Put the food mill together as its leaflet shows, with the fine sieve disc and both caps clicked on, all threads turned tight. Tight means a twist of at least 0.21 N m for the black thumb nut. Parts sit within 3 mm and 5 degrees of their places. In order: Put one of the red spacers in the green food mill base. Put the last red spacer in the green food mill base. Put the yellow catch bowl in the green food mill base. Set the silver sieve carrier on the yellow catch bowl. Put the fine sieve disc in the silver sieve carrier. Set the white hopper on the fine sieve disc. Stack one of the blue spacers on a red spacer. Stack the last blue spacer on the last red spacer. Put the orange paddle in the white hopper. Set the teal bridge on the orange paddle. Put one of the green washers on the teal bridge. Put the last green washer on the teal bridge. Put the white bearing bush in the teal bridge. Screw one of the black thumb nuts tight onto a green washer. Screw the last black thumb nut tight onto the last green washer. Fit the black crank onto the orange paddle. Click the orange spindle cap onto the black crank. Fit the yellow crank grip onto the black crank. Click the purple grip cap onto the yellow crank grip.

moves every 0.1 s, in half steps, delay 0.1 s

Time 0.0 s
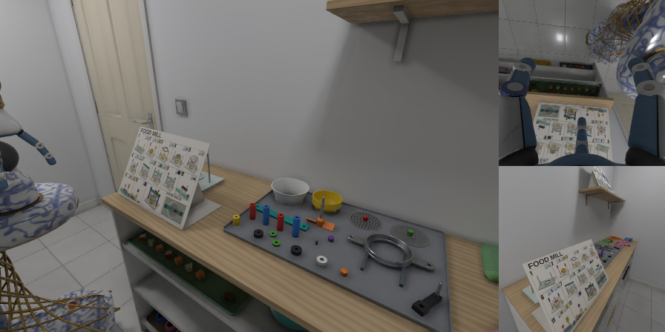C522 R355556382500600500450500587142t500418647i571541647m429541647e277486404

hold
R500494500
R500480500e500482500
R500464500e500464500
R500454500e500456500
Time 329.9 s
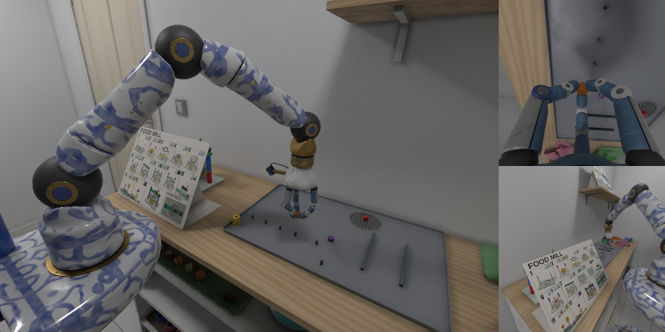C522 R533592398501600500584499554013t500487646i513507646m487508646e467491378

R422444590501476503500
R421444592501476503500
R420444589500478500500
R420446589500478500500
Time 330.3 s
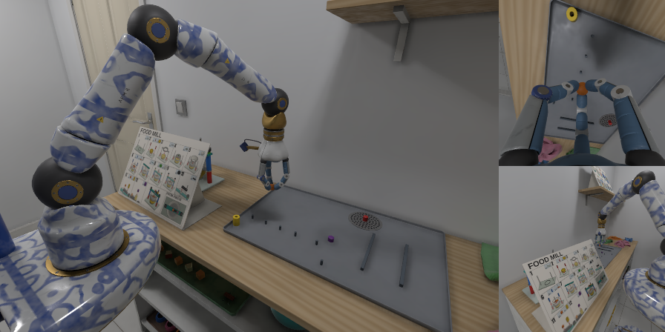C522 R516580418501600500574500567013t500487646i513507646m487508646e453482382

R420446589499476502500
R422446590501474503500
R422448590501474503500
R421450592502470501500
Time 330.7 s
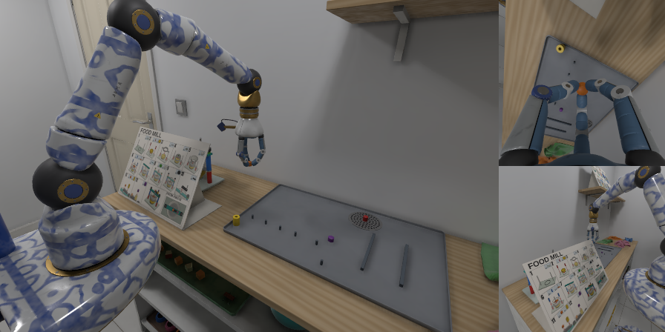C522 R498568438500600500560500580013t500487646i513507646m487508646e443478385

R419456593500468500500
R416462594499474502500
R415468596499480502500
R415476596502482501500
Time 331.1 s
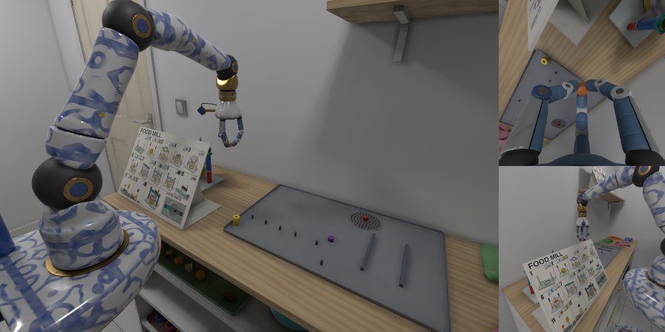C522 R480558459500600500542500591013t500487646i513507646m487508646e438478391

R415484596502482501500
R415490598502482501500
R415496598502482501500
R413498598502480501500
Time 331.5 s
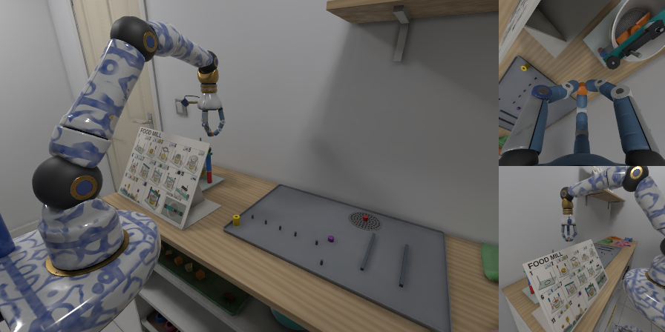C522 R464555477500600500531500595013t500487646i513507646m487508646e434483402

R413500598502478501500
R419504591502474501500
R429512582500474500500
R446534562500484500500
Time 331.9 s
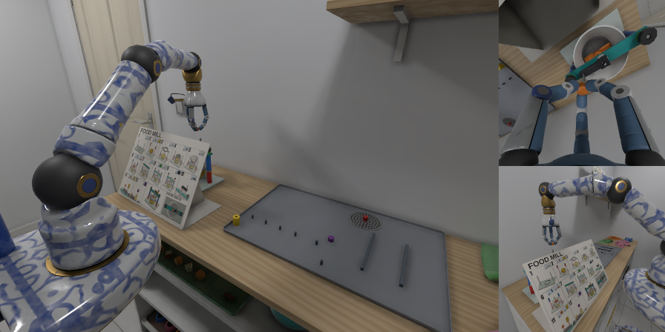C522 R443555501500600500512500599013t500487646i513507646m487508646e430496419

R463556542
R482552522
R496536507
R499518502
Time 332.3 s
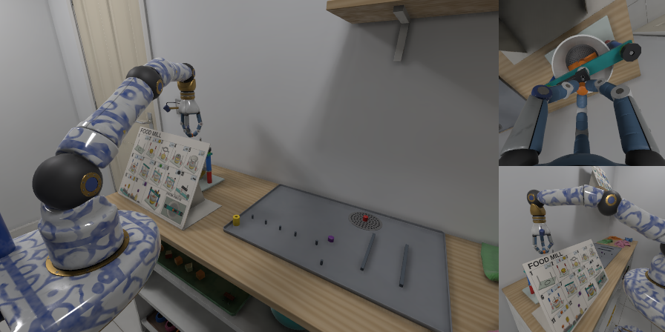C522 R436566509500600500507500600013t500487646i513507646m487508646e426508429

R502506501
R502502501
hold
hold
hold
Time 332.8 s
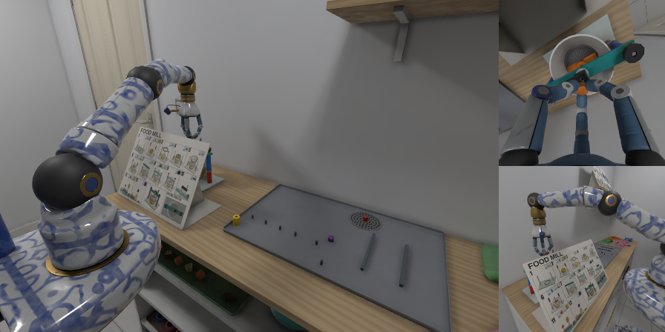C522 R436567509500600500507500600013t500487646i513507646m487508646e426508429

hold
R499506497
R497514497
R497514497
R501510498
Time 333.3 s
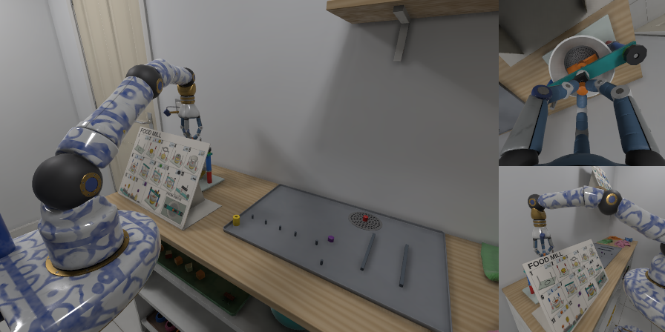C522 R436569509500600500507500600013t500487646i513507646m487508646e426508428

R500510500
R500512500
R500510500
R501506498t500507496i488493493m512494493
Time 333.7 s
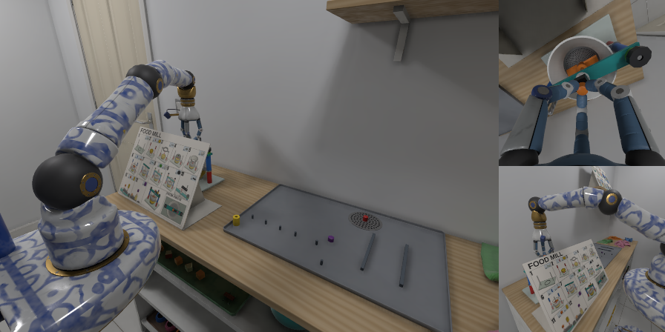C522 R436572509500600500507500600013t500487646i513507646m487508646e426507428

R501504498
R500502500
R500502500
hold
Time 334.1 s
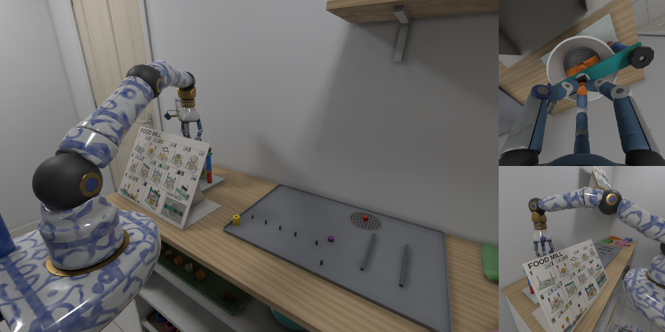C522 R436573509500600500507500600013t500486646i513507646m487507646e426507428

hold
Rt500506498i491495496m509496496
Rt500502500i497498499m503498499
Rt500499500i501500500m499500500
Ri501501500m499501500
Rt500498499i501501499m499501499
Rt500498500i502501500m498501500
Rt500496500i503502500m497502500
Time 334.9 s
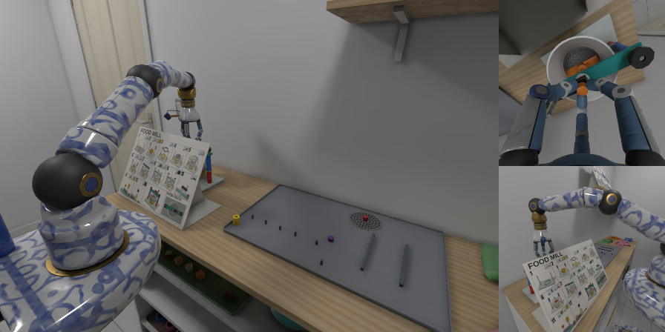C522 R436573509500600500507500600017t500484646i515508646m485509646e426507428

hold
Rt500497500i503501500m498501500
Rt500498500i502501500m498501500
R500498500t500498500
R500492500
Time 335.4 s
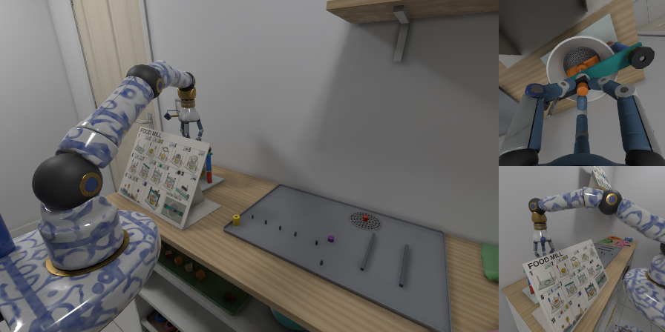C522 R436573509500600500507500600024t500480646i518510646m483510646e426507428

R500484500t500501501i498499501m502499501
R500478500t500503501i496498501m503498501
R502478501t500504500i496498500m504498500
R502486501t500505500i495497500m505497500
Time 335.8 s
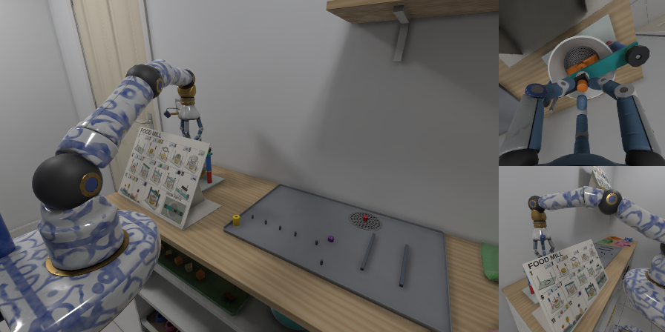C522 R436570509500600500507500600024t500480647i517510647m483510647e426507428

R500496500t500505500i495497500m505497500
R500506500t500505500i495497500m505497500
R500514500t500505500i495497500m505497500
R500518500t500505500i494497499m505497499
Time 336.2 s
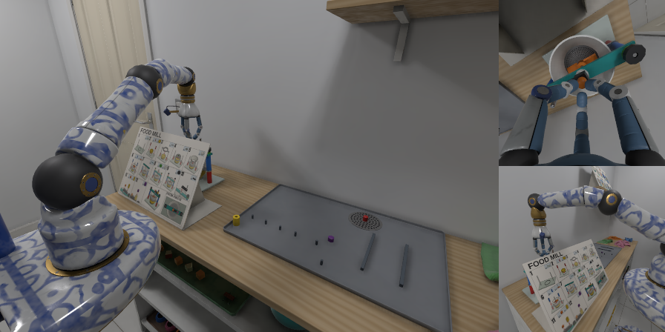C522 R436569509500600500507500600011t500486647i512507647m488507647e426508428

R500518500t500505500i495497499m505497499
R500520500t500502499i496498498m504498498
R500524500500500500500t500505497i492496495m508495495
R500526500
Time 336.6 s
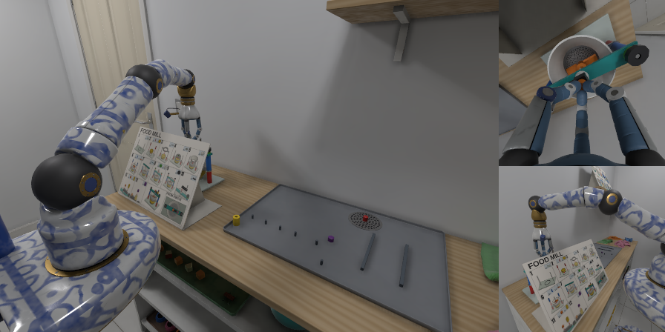C522 R436571509500600501507499600005t500490647i509505647m490506647e426508428

hold
Rt500504498
hold
R500516500
R502508501
R500498500
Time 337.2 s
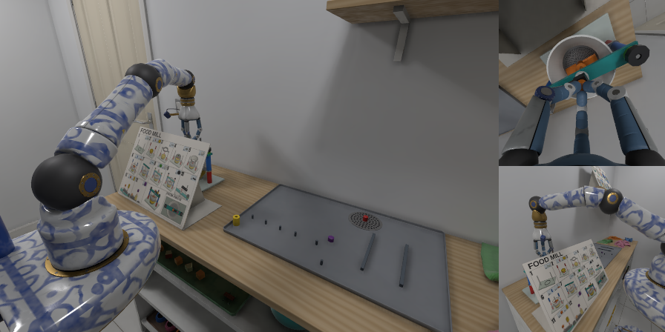C522 R436571509500600502507498600005t500490646i509505646m490505646e426507428

R500490500t500503499i494497498m506497498
R501486498t500501500i498499499m502499499
R501486498t500499500i501501500m499501500
Rt500496500i504502500m496503500
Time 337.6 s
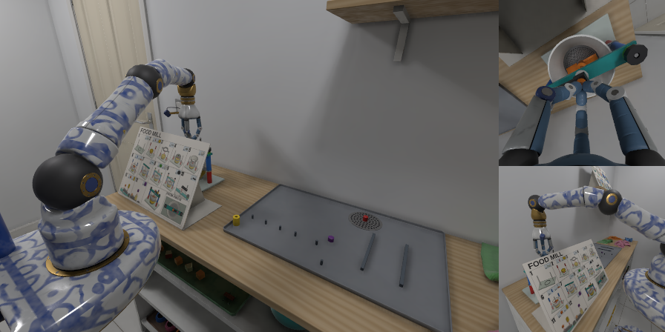C522 R436569509500600501507499600001t500492645i508504646m492504646e426507428

R500500500t500496501m497502501
R500510500t500491501i507504501m493504501
R500518500t500489501i509506501m491505501
R500522500m492505500
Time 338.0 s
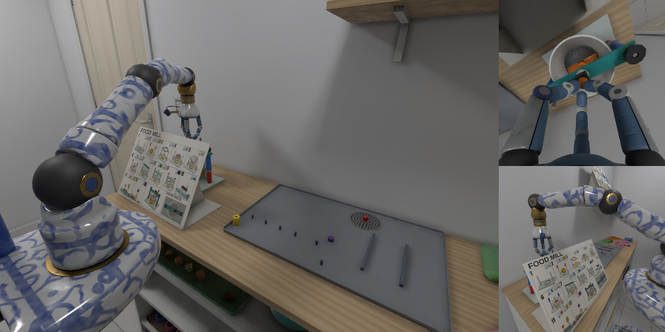C522 R436569509500600501507499600011t500486646i512506646m488507646e426507428

R500520500i505503500
R500510500
hold
R500500500
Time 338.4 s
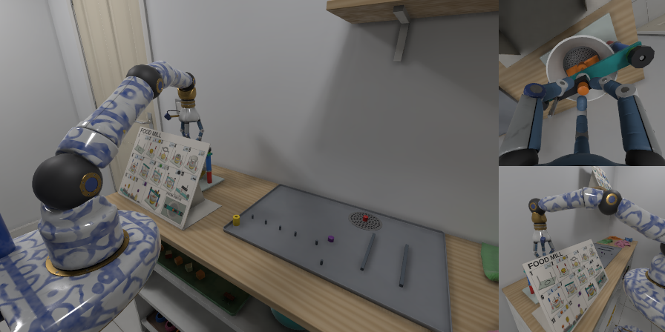C522 R436573509500600501507499600029t500477647i519511647m480511647e426508428

Rt500505500i495497500m505497500
Ri491495500m509495500
Rt500505500i495497500m506496500
Rt500505500i495497500m505497500
Rt500505500i499500500m501500500
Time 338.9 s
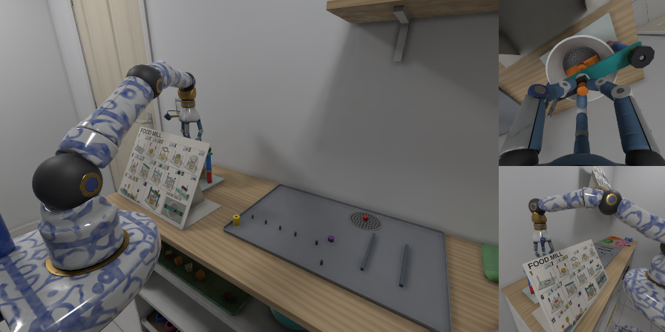C522 R436573509500600501507499600018t500482647i514508647m486508647e426508428

Rt500502499i495498498m504498498
Rt500505496i489494494m510494494
Rt500510494i484491490m516491490
Rt500511494i483491490m517491490
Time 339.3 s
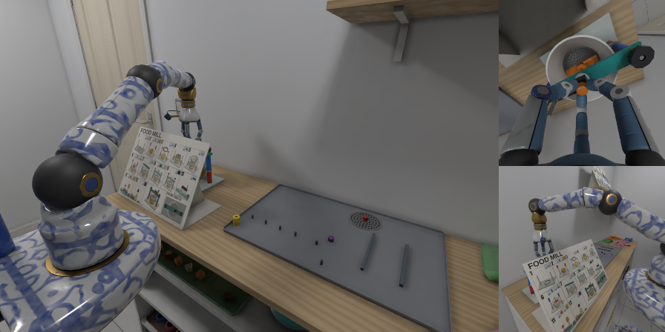C522 R436573509500600501507499600014t500485646i513507647m487507647e426508428

hold
Ri484492491
Rm516493492
hold
